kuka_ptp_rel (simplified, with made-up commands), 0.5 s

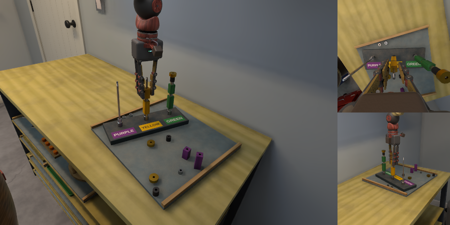R joints 15 29 24 84 0 43 -75, 640 -163 159, 0 -1 -100, 87 -49 0, 29. Torso joints 322. Base. Camera 107 -547 496, 74 40 -54, 51 -85 8

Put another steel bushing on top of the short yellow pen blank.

PTP_REL {A1 7.55, A2 -2.05, A3 1.18, A4 2.45, A5 -0.06, A6 -1.56, A7 -7.07}
GRIP(23.4)
